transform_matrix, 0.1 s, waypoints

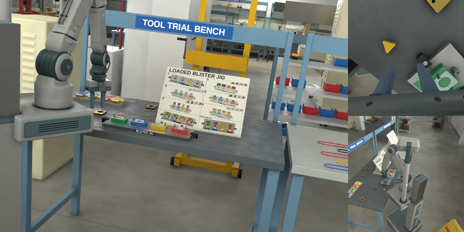R 345 131 922, 1 0 -100, 99 -11 1, 40. Base. Camera -677 -1470 1423, 66 70 -26, 74 -66 11
matrix: 0.105 0.994 0.006 0.345 0.994 -0.105 -0.002 0.131 -0.001 0.006 -1.000 0.922; gripper: 0.040
base: 0.000 0.000 0.000

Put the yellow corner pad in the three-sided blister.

matrix: -0.121 0.993 -0.007 0.316 0.993 0.121 0.001 0.163 0.002 -0.007 -1.000 0.899
